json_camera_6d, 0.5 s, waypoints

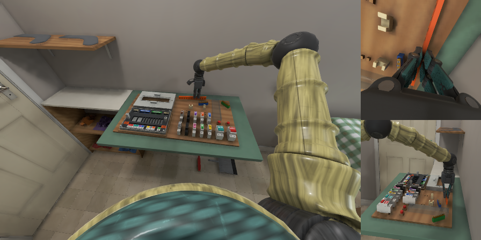R 130 -194 964, 0 69 72, 3 -72 69, 7. Base. Head -12 46. Camera 627, 0 -69 -72
{"arm": {"position": [0.130, -0.194, 0.964], "rotation": [-1.000, -0.017, 0.021, 0.027, -0.720, 0.694], "gripper": 0.007}, "base": [0.000, 0.000, 0.000], "head": [-0.209, 0.802]}

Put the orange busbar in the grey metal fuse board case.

{"arm": {"position": [0.064, -0.190, 0.888], "rotation": [-0.999, -0.026, 0.025, 0.036, -0.720, 0.693], "gripper": 0.000}, "base": [0.000, 0.000, 0.001], "head": [-0.209, 0.802]}
